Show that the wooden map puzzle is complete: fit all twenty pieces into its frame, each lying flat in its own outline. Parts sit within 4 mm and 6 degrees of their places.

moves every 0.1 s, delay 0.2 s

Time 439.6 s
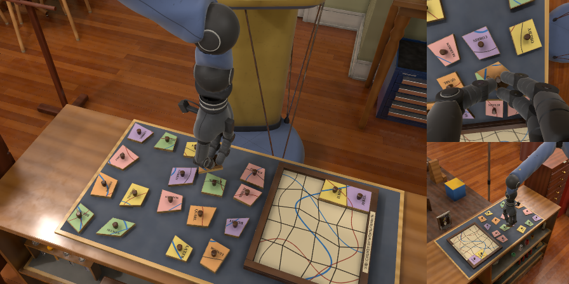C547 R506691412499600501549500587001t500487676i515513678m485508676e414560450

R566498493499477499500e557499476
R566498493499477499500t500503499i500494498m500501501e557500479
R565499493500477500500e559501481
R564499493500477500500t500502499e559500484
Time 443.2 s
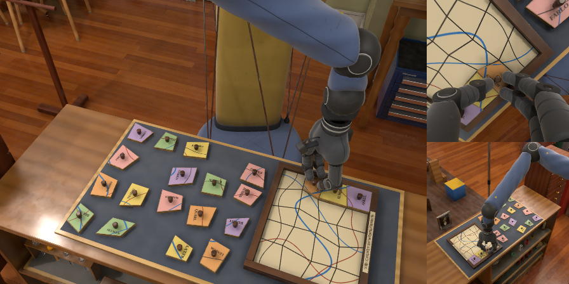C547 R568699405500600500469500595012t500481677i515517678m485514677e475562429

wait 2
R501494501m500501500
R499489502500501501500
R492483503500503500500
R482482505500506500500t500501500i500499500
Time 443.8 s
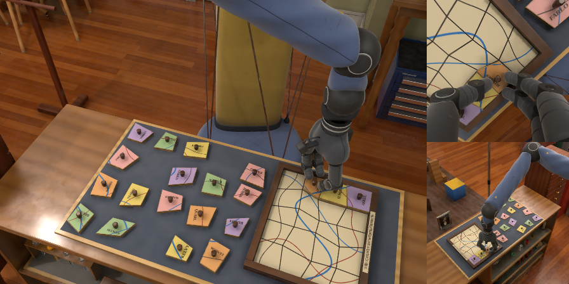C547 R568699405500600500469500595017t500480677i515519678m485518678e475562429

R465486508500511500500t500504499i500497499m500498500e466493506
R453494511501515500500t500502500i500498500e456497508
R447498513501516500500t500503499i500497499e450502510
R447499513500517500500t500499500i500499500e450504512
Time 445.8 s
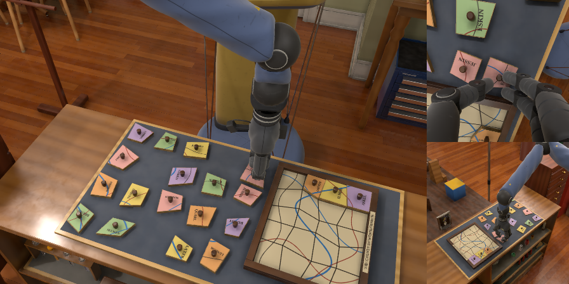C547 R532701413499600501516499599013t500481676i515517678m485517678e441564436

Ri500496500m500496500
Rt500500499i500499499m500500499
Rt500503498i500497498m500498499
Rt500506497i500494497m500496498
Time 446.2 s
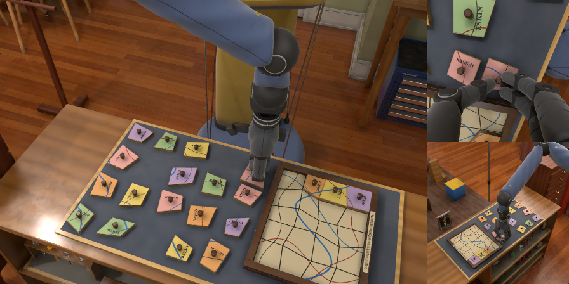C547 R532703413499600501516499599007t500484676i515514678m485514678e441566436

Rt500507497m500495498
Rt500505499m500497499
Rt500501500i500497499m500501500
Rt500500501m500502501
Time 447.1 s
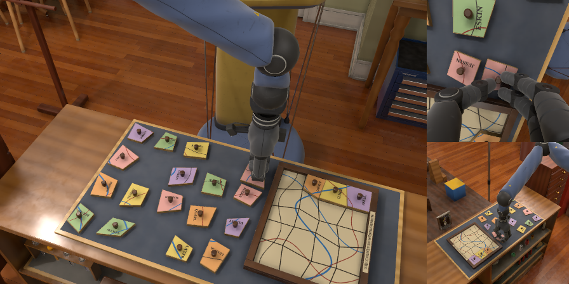C547 R532703413499600501515499599004t500486676i515514677m485511677e441566436

R501493501
R501487501499501500500e498492502
R502480500499508500500t500502499e496489503
R504476500500517500500e496490503
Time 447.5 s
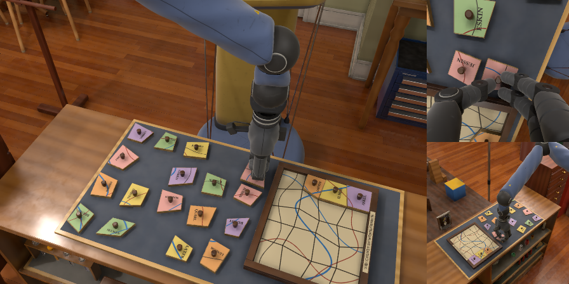C547 R532701413499600501516500599004t500486676i515514677m485511677e440565436

R511478498501529500500m500499500e504498499
R519483495500538500500t500503499i500496499e509504496
R525491493500543500500t500504499i500495499m500498500e516510493
R527495492500544500500t500505498i500494498m500498499e518513492
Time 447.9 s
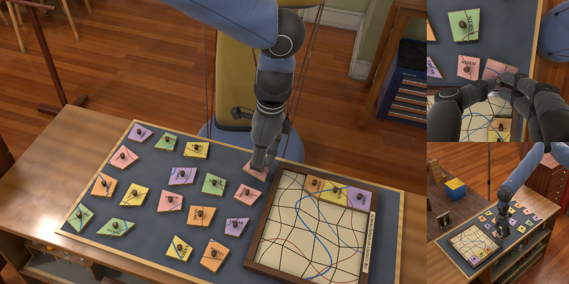C547 R534693413500600501545500589004t500486676i515514677m485511677e440561437

R527497493500544500500t500506498i500493498m500497499e521516491
R526500493500544500500t500506497i500492497e521513492
R525505493499544500500m500498499e525502493
R523508494499542500500e526505493
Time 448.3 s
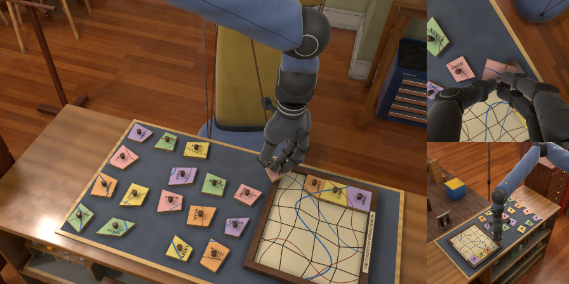C547 R545691409500600501589500545001t500487675i515514678m485509676e447565434

R515509496500534500500t500505498m500499500e515512495
R506510499500524500500
R501507501499513500500i500491497m500499500
hold
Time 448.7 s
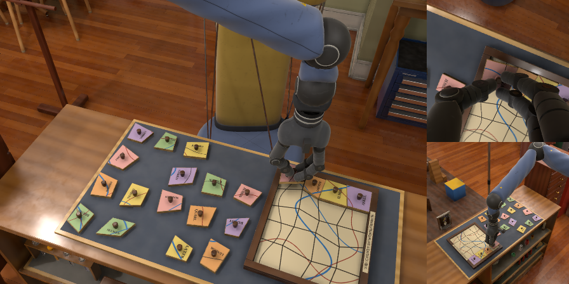C547 R553695406500600501600500492000t500487675i515514678m485507675e456567431

Rt500504499i500493498m500501501
Rt500501500i500495499m500503502
Rt500500501i500496499m500504502
R501499500500498500500
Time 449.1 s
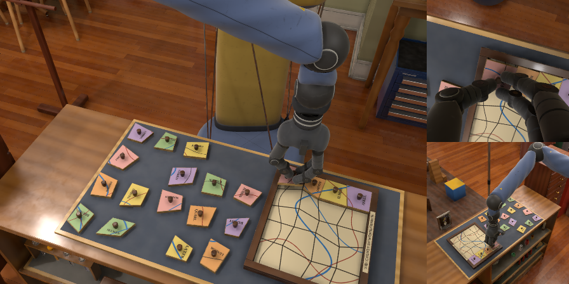C547 R553696406500600500599500485001t500487675i515513678m485507676e456570431

R501501500500497500500i500497499
R501504501t500502499
R501506502t500503499i500496499m500499500
R501504502
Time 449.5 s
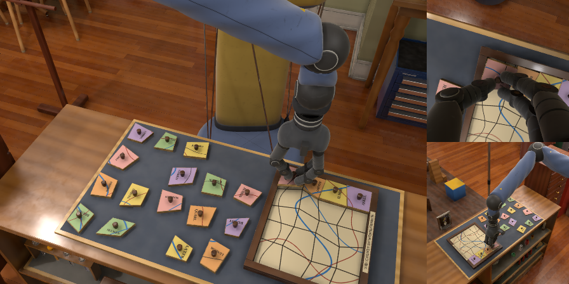C547 R553697406500600500599500487004t500485677i515513678m485510677e456570431

R502502503500499500500
R502501502
R501502502t500502499m500501500
Rt500501499i500497499
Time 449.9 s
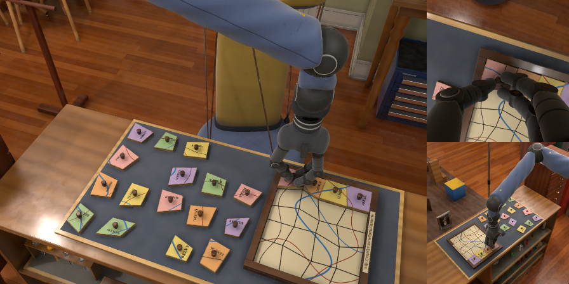C547 R553699407500600500599500488003t500486676i515513679m485509677e457571431

hold
Rt500501500m500501500
Rt500502499
Rm500499500
Rt500501500i500499500m500499500
Rt500499500i500501500m500501500
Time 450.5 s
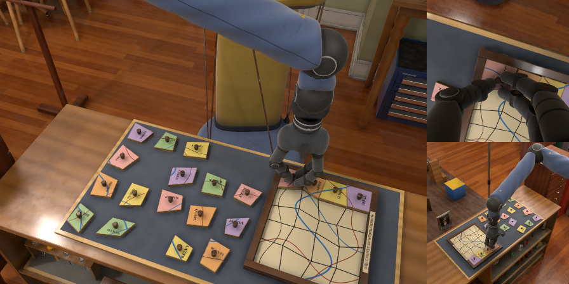C547 R553700407500600500599500488004t500485676i515513679m485511677e457572431

Rt500497500i500502500m500503500
Rt500496500i500504500m500504500
Rt500495500i500505500m500505500
Rt500497500i500505499m500506500
Rt500498500m500505501
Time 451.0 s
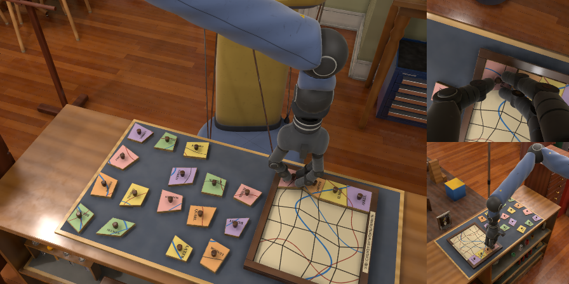C547 R553700407500600500599500488009t500482676i515516679m485513677e457572431

R501498500m500504501
R501494501
R499488500
R492483497500502500500
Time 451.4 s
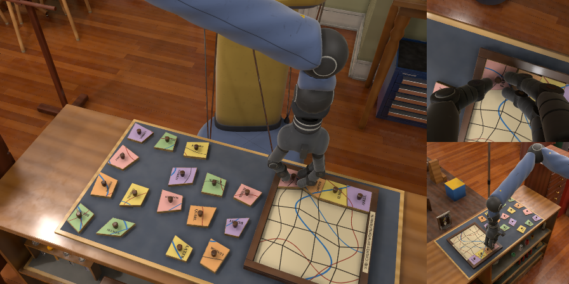C547 R553699406500600500599500488017t500480676i515520678m485518678e457572431

R482482493500504500500t500502500i500497500m500498500e485490505
R467487487500507500500t500503499i500498499m500498499e474493508
R454493480500510500500t500502500i500498500m500498500e464497511
R447498477500511500500t500502499m500497499e460501513
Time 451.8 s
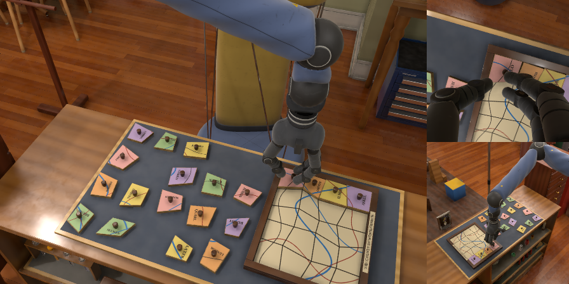C547 R548693404500600500599500485015t500480676i515519678m485518678e453568432

R447498477500511500500t500500501i500499501m500500501e463502513
R448498478500510500500t500502500i500499500m500499500e464502514
R448498478500510500500t500499500i500499500m500501500e467502514
R447499477500511501500t500499500
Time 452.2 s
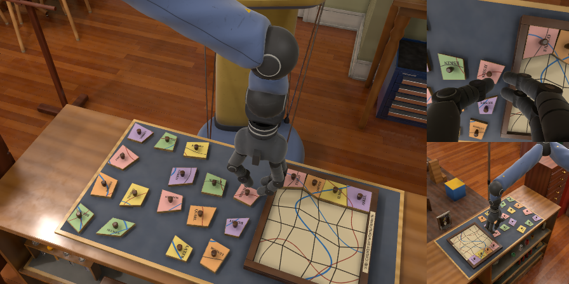C547 R526692395500600500595500469012t500482676i515518678m485516678e437567437

R448499478500511501500
R455502481499510501500
R464504485499510501500
R478506491500508501500e491506504
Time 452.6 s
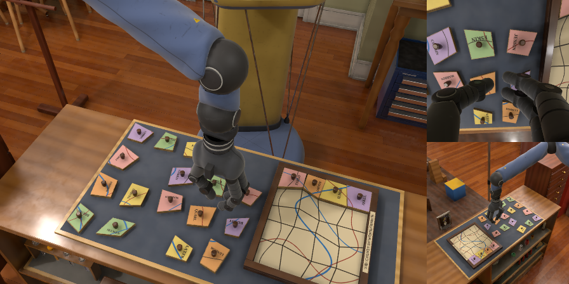C547 R503693385500600501589500455013t500482676i515517678m485517678e423568444

R489506496500506500500e497506501
R497503499e499504500
hold
R501498501
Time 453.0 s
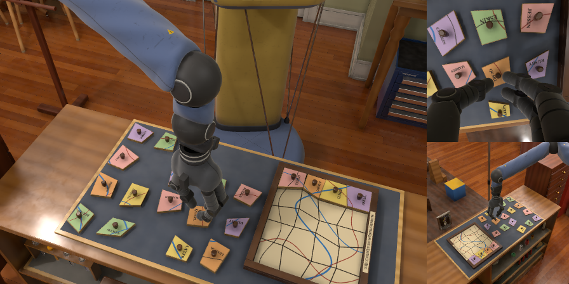C547 R495696382500600501584500446013t500482676i515517678m485517678e418570446

hold
R501499501
R501504500
R500509500499500501500
R500513501
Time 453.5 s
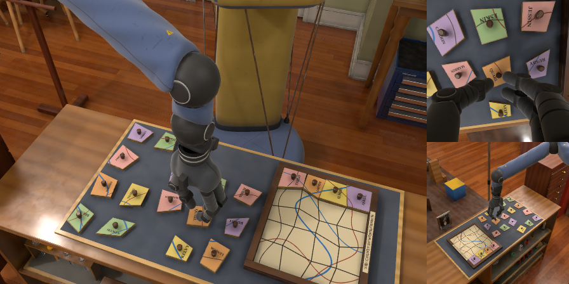C547 R494696382500600500584500446013t500482676i515517678m485517678e417570446

R501513501
R501510501500500500500
R501506501t500503500i500497500m500497500
Rt500504500i500496500m500496500
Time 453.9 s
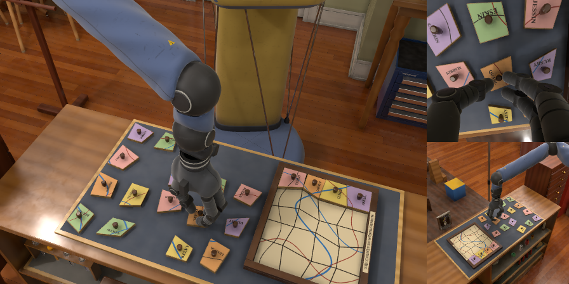C547 R494701381500600500584500446013t500482676i515517678m485517678e418573446

Ri500496500
Rt500500499i500499500m500500499
Rt500503498i500497498m500498499
Rt500506497i500495497m500496498
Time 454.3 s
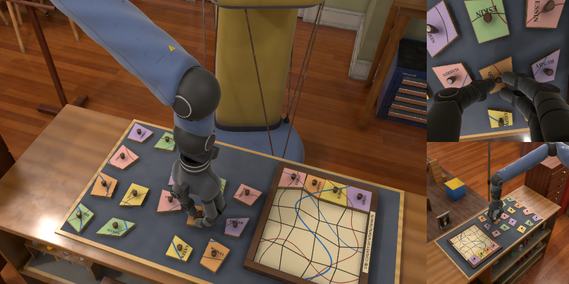C547 R494703381500600500584500446007t500485676i515515678m485514678e418574445

Rt500507497
Rt500505499i500496499
Rt500501500i500497500m500501501
Rt500499501i500498500m500502501
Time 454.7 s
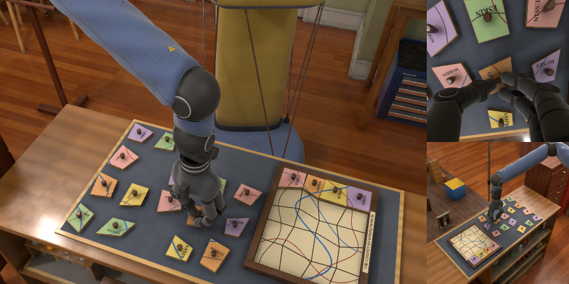C547 R494703381500600500584500446003t500487675i515514677m485511676e418575445

Rt500501500i500497499
hold
Ri500497499
R501498501
R501496501
R501492501m500499500
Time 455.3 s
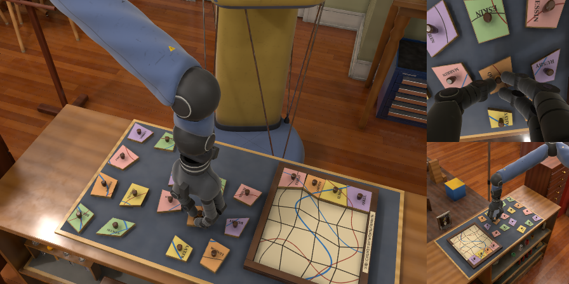C547 R494703381500600500584500446004t500486676i515514677m485512677e418574445

R501486501500499500500
R504478501500491500500e503486500
R512472501500481500500e508480498
R532475501500468500500t500503499i500496499e523481490
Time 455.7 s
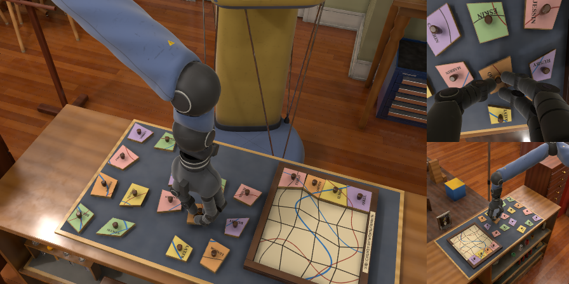C547 R495699381500600500585500447004t500486676i515514677m485511677e418573446

R551484501500457501500t500504499m500499500e539485482
R564493501500452501500t500505498i500495498m500498499e553488477
R568498501500452500500t500505498i500494498e557490478
R569498501500452500500t500505498i500493498m500498499e559490480
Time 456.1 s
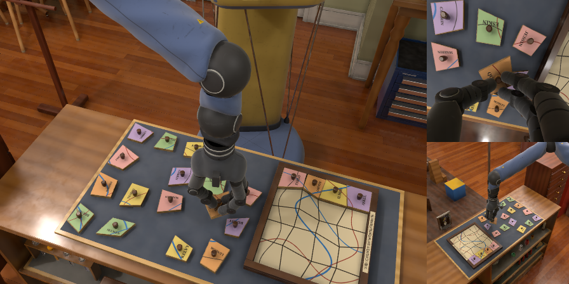C547 R510691381500600499600500495003t500487676i515514678m485511677e427565442

R568498501500451500500t500506497i500492497m500498499e560490483
R569497501500451500500t500506498e564491485
R568499501500451500500m500498500e565493488
R569498501500451499500e565491492
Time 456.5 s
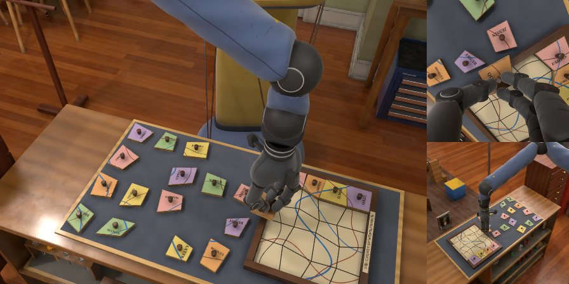C547 R538691381500600500579500561001t500488675i515514678m485509676e452559434

R568499500500451499500e568492495
R566499500499451499500e566491499
R562500501499451499500t500504498i500493498
R551504501499451499500i500494498m500501500
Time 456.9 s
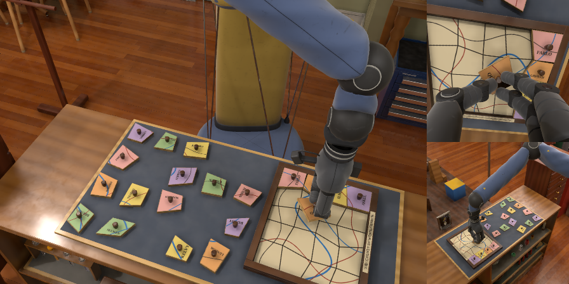C547 R567691380500600501520499598000t500488675i515514678m485507676e480554430

R538508501499453500500t500503499
R520510501499462500500i500493498m500502501e525508501
R507510501499474499500e507512498
R500506500500487499500e499512497
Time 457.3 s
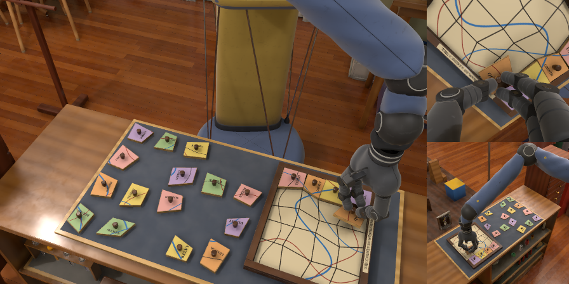C547 R586694380499600500453499588001t500488675i515514678m485508676e504551432

R499501500i500494498e500507498
Rt500502499i500496498m500501500e501504499
R501499502499500500500t500501500i500497499m500502501
hold
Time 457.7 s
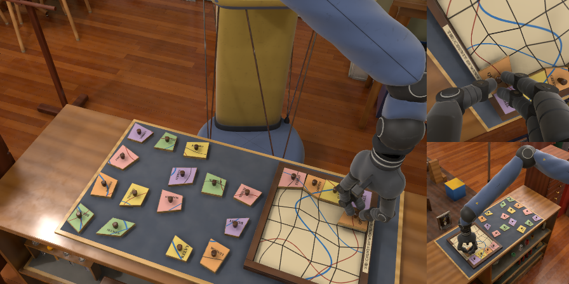C547 R586696380500600500438500579002t500487676i515514678m485509677e506554431

Ri500496499
hold
hold
R500499501
hold
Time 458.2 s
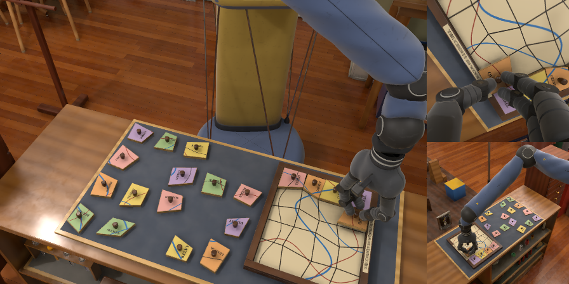C547 R587696380500600500438500579003t500486676i515514678m485510677e506554431

R500499501
Ri500497499m500501500
Rt500501499
hold
R501498502500498500500
R502498503500495500500t500502499
R502499503500494500500
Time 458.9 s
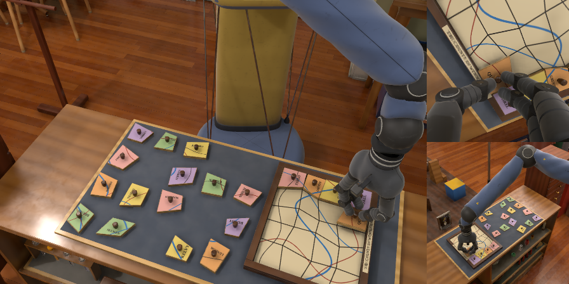C547 R586696380500600500438500579004t500486676i515514678m485511677e505554431

R502500502
R501502501
R501504501
R502505502
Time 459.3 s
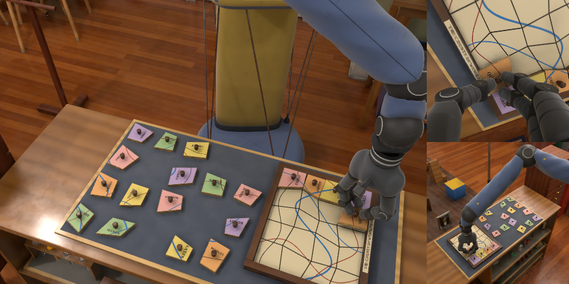C547 R587696381500600500433500575004t500486676i515514678m485511677e506553431

R503503503
R503502503
R502502502
Rt500501500i500498499
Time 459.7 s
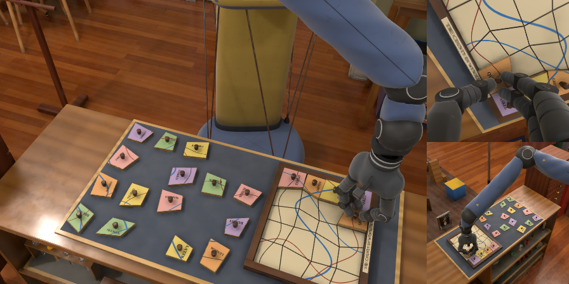C547 R587699381500600500433500575004t500486676i515514678m485511677e506555431

R501500501t500499500i500499500
Rt500498500i500502500m500502500
Rt500497500i500503500m500503500
Rt500496500i500505500m500505500
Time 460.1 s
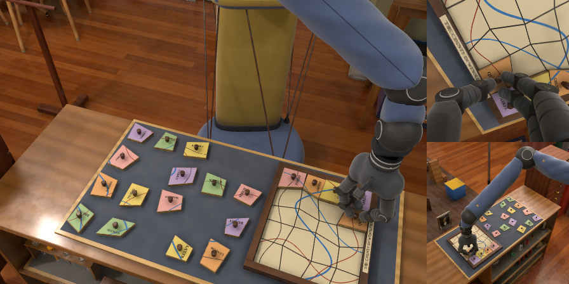C547 R587699381500600500433500575005t500485676i515514678m485511677e507555431

Ri500505500m500505500
Rt500497500i500503500m500505500
hold
R501496501m500502501
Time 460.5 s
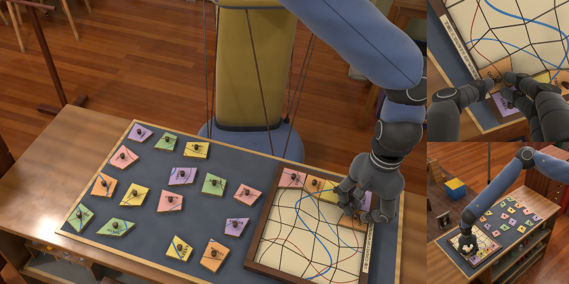C547 R587699381500600500433500575013t500481676i515518678m485515677e507555431

R501491501
R496486502500501500500
R487482503500502500500
R471483503500504500500t500501500i500498499m500498499
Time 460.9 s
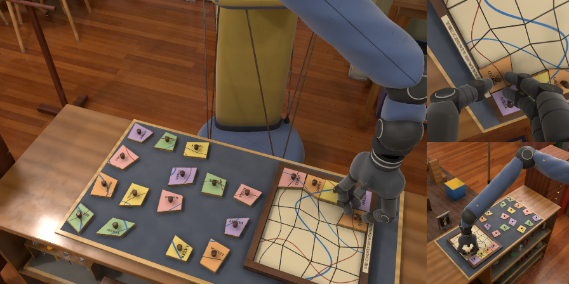C547 R588698381500600500433500575017t500480676i515519678m485519678e507554431

R454489505500507500500t500504499i500495499m500496499
R441496507501509500500t500501500i500498500m500498500e448493500
R436499507501509500500t500503499i500497499m500497499e445494502
R435498507500509501500t500499501i500501501m500501501e445495504
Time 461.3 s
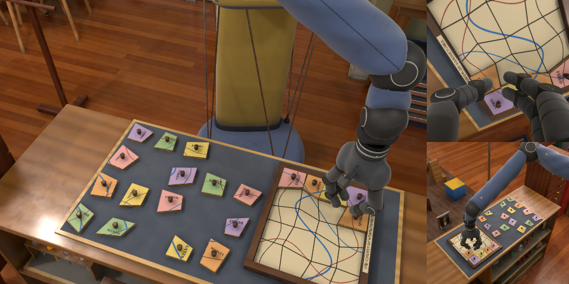C547 R576692382500600499438501579014t500481676i515518678m485517678e494549431

R435499508500509501500i500501500m500501500e444497506
R436499508501509500500t500499501e445498508
R436499507501508500500e447499510
R435498506500508501500e447498513
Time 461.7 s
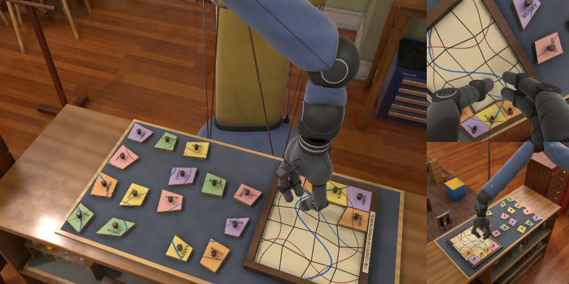C547 R549692385500600499449501586012t500482676i515517678m485517678e470546433

R435499507500509501500e448499515
R435498508501509501500e448500517
R435498508501509501500e449501519
R436498507500509500500e451501521
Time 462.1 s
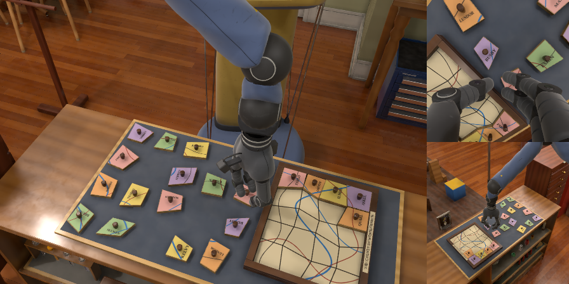C547 R521692388500600499460501592013t500481677i515517678m485517678e446544439

R438499507500509500500e454501522
R445501506500508501500e456510520
R455503505500508501500e457525517
R469506504501508501500e463531513
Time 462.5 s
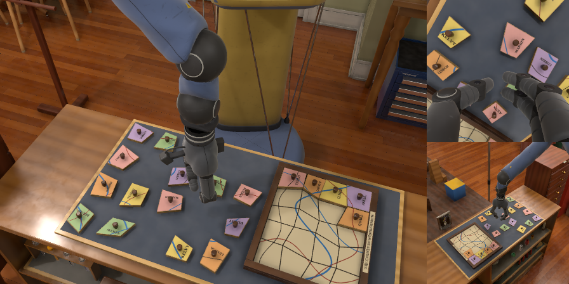C547 R494692391501600500472501596013t500481677i515517678m485517678e424543449

R482507503501506501500e478527506
R493505502500503501500e490517502
hold
R501499501
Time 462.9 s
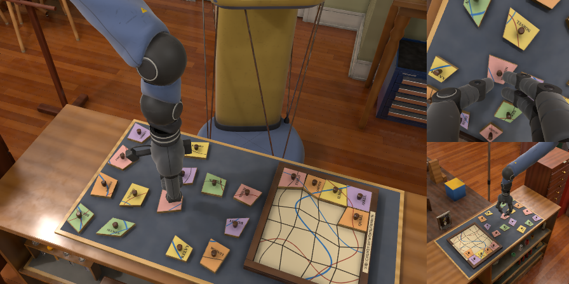C547 R479695393500600500483500599013t500481677i515517678m485517678e410553455

hold
R500499501500501500500
hold
hold
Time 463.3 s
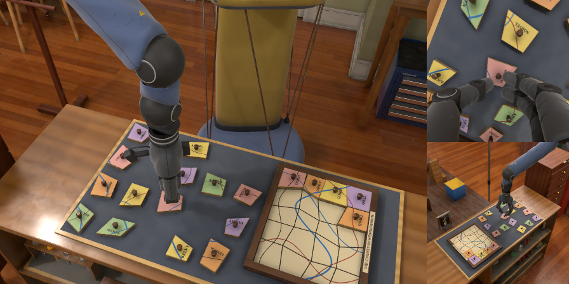C547 R479696393500600500484500599013t500481677i515517678m485517678e409554455

R503504501
R504509502e498517497
R503513502e496525497
R501513501e498521497
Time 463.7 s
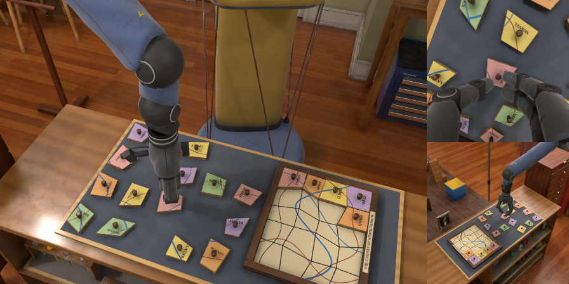C547 R479696393500600500485500599013t500481677i515517678m485517678e409555455

R501511501e500514497
R501505501t500504500i500496500m500496500e501507498
R501502501t500505500e500505499
Ri500495500m500496500e501503499
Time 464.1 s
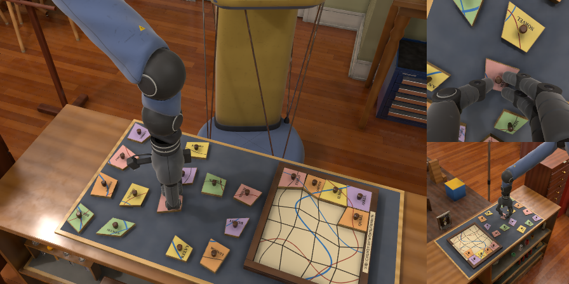C547 R479702393500600500484500599013t500481677i515517678m485517678e408562454

R501500502t500503499i500498499m500499499
Rt500505497i500496498m500497498
Rt500507496i500495497m500496498
Ri500495498
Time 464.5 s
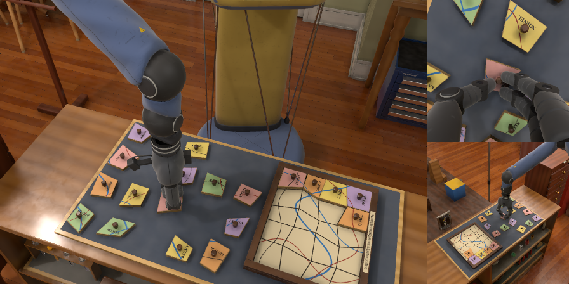C547 R479703393500600500485500599006t500485677i515514678m485513678e408562454

Ri500494498m500497499
Rt500506498
hold
Rm500499500
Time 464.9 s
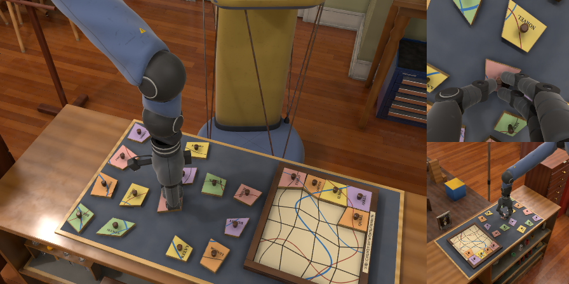C547 R479703393500600500485500599002t500487675i515514677m485510676e408562454

Ri500493498m500499500
R501498501
R501497501
R501496501
R501492501
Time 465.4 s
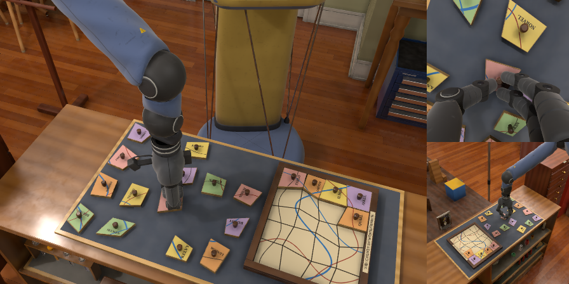C547 R479703393500600500484500599001t500488675i515514677m485508675e408562454

R501487501
R505478500500506501500
R512471499500513501500
R531474497500522500500
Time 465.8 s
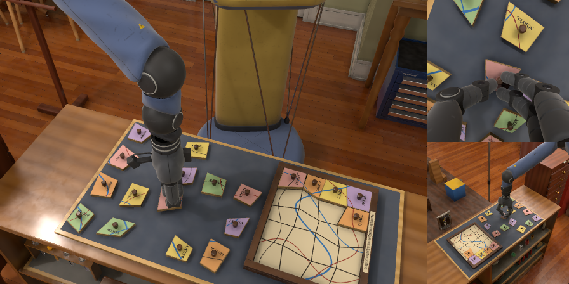C547 R479700393500600500485500599001t500488675i515514678m485508675e407561455

R550484496500529500500
R564494495501533500500e542508472
R569497493500533500500
R571499494500533500500
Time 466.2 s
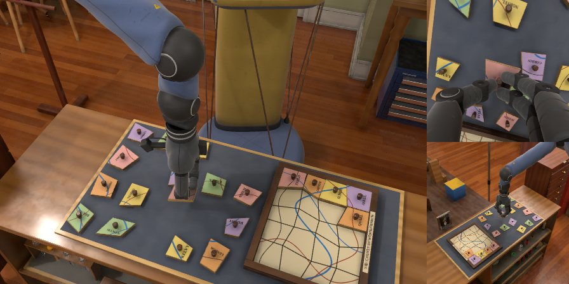C547 R491691392500600500514500599001t500488675i515514678m485508675e413559451

R570499494500533500500
R570498494500533500500e553514476
R569498494500533500500e557512478
R570498494499534500500e558509481
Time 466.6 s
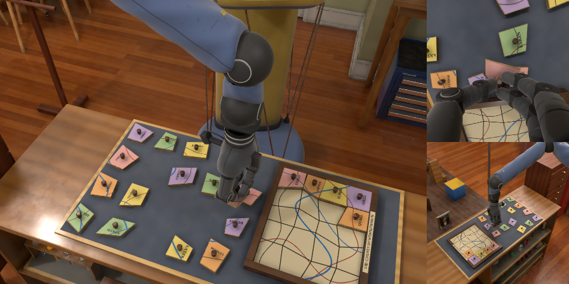C547 R520691388500600501558500581001t500488675i515514678m485508675e434564439

R569499494499534500500e562503484
R567499494499533500500e560506487
R562500495500533500500e559506490
R550505496500533500500e548504494
